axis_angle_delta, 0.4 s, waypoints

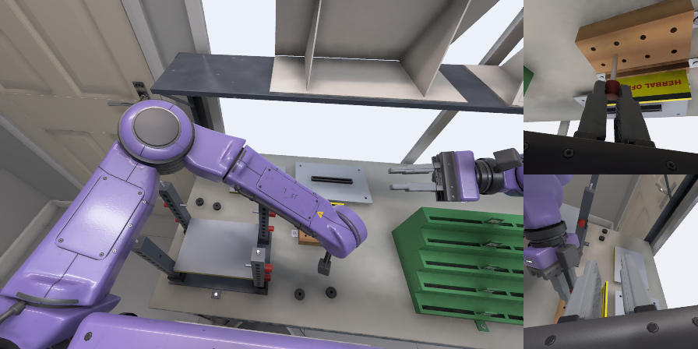R 420 -253 298, 9 95 -29, 86 7 50, 25. L 387 -171 113, 45 -26 -85, 50 86 0, 15. Base. Head 6 52. Camera 125 7 650, 62 6 -78, 10 -99 0

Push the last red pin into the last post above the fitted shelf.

right position: 0.0 0.0 0.0
left position: -3.9 7.3 7.8; rotation: -0.35 0.75 0.57 24.0; gripper: 0.0
base: 0.0 0.0 0.0
